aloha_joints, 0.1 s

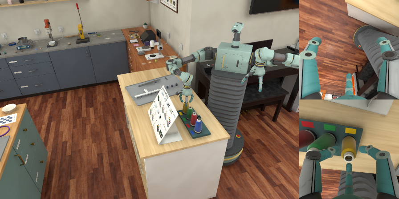R joints 77 52 -80 107 -135 113 -1, 475 -279 134, 0 0 -100, -95 -31 0, 58, tips 0 -37 147, 32 18 147, -32 18 147. L joints 117 45 -87 113 -109 128 -64, 404 206 377, 0 0 -100, 0 -100 0, 142, tips 0 82 147, 71 -41 147, -71 -41 147. Torso joints 441. Base. Camera 1945 140 1232, -73 -38 -57, -43 90 -5
[2.040, 0.784, -1.517, 1.979, -1.902, 2.229, -1.112, 1.00, 0.000, 0.082, 0.147, 0.071, -0.041, 0.147, -0.071, -0.041, 0.147, 1.344, 0.907, -1.391, 1.865, -2.349, 1.965, -0.018, 0.41, 0.000, -0.037, 0.147, 0.032, 0.018, 0.147, -0.032, 0.018, 0.147, 0.441, 0.000, 0.000, 0.000]

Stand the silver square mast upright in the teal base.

[2.040, 0.784, -1.517, 1.980, -1.902, 2.229, -1.111, 1.00, 0.000, 0.082, 0.147, 0.071, -0.041, 0.147, -0.071, -0.041, 0.147, 1.433, 0.934, -1.383, 1.894, -2.315, 2.051, -0.023, 0.36, 0.000, -0.033, 0.147, 0.028, 0.016, 0.147, -0.028, 0.016, 0.147, 0.441, 0.000, 0.000, 0.000]
